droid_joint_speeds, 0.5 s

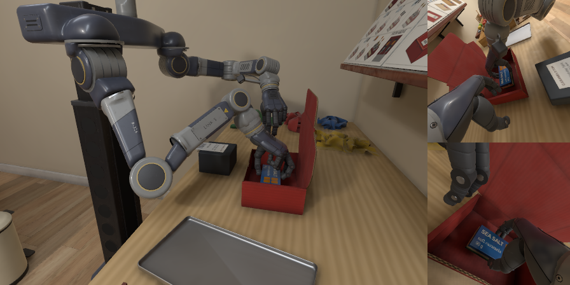R joints 21 40 -62 100 11 -91 45, 509 -56 51, 0 0 -100, 100 3 -1, 55, tips 15 11 124, 24 81 125, 7 81 125, -10 42 56, -22 41 51. L joints 48 84 -86 96 99 -61 -27, 479 100 135, 0 0 -100, -33 94 0, 59, tips 15 -10 124, 23 -84 125, 6 -84 125, -9 -41 66, -21 -39 60. Torso joints 531. Base. Camera 525 -714 378, -27 90 -34, 96 28 -1

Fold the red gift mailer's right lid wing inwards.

[0.18, 0.21, 0.25, 0.15, 0.60, -0.07, -0.55, 0.38, 0.000, -0.001, 0.000, 0.000, 0.004, 0.000, 0.000, 0.004, 0.000, 0.000, -0.005, 0.011, 0.000, -0.003, 0.012, 0.00, 0.00, 0.00, 0.00, 0.00, 0.00, 0.00, 0.38, 0.000, 0.000, 0.000, 0.000, 0.000, 0.000, 0.000, 0.000, 0.000, 0.000, 0.000, 0.000, 0.000, 0.000, 0.000, 0.000, 0.000, 0.000, 0.000]
